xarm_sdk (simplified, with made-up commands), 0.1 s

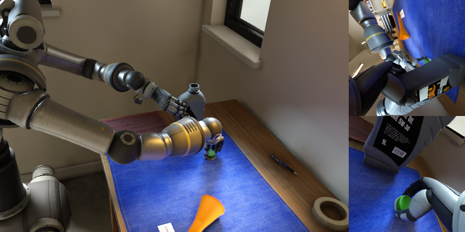R 801 -199 19, 0 0 -100, 64 77 0, 36, tips 14 10 105, 18 58 106, 3 61 106, -11 53 102, -23 55 92. L 721 -73 152, 90 -8 -42, 9 100 0, 53, tips 12 -10 105, 17 -76 106, 3 -76 105, -11 -76 102, -25 -75 92. Camera 317 -1032 787, 31 78 -54, 94 -34 5
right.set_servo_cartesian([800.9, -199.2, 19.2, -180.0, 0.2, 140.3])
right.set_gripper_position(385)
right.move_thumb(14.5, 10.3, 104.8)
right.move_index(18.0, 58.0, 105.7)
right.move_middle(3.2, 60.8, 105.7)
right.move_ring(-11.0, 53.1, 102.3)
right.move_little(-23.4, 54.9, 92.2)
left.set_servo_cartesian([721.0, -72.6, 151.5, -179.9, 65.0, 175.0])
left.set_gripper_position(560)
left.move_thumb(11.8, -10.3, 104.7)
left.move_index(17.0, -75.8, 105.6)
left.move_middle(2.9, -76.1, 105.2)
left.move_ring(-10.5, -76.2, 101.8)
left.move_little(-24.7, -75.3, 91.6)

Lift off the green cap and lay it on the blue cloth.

right.set_servo_cartesian([801.0, -199.7, 19.6, -180.0, 0.2, 140.0])
right.set_gripper_position(389)
right.move_thumb(14.4, 10.7, 104.6)
right.move_index(17.9, 58.6, 105.5)
right.move_middle(3.0, 61.5, 105.5)
right.move_ring(-10.8, 54.1, 102.2)
right.move_little(-23.4, 56.4, 92.2)
left.set_servo_cartesian([720.8, -72.5, 150.2, -179.7, 64.9, 175.3])
left.set_gripper_position(567)
left.move_thumb(12.5, -10.5, 104.6)
left.move_index(17.1, -76.4, 105.8)
left.move_middle(3.0, -76.8, 105.1)
left.move_ring(-10.4, -77.1, 101.8)
left.move_little(-24.7, -76.0, 91.4)
